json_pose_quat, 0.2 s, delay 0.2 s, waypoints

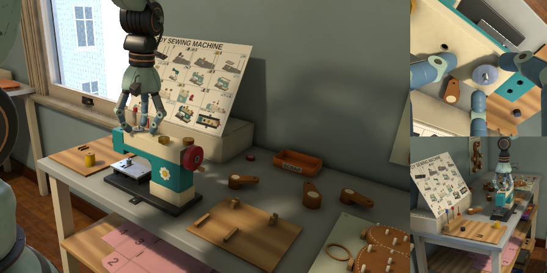R 391 122 165, 0 4 -100, -13 99 4, 49, tips 0 -33 146, 28 16 147, -28 16 147. Base. Camera -125 -429 435, 76 53 -37, 58 -81 5
{"arm": {"position": [0.391, 0.122, 0.165], "rotation": [0.001, 0.066, -0.998, -0.022], "gripper": 0.049, "thumb": [0.000, -0.033, 0.146], "index": [0.028, 0.016, 0.147], "middle": [-0.028, 0.016, 0.147]}, "base": [0.000, 0.000, 0.000]}

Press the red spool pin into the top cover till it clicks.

{"arm": {"position": [0.391, 0.121, 0.181], "rotation": [0.001, 0.066, -0.998, -0.024], "gripper": 0.048, "index": [0.028, 0.015, 0.147]}, "base": [0.000, 0.001, 0.000]}
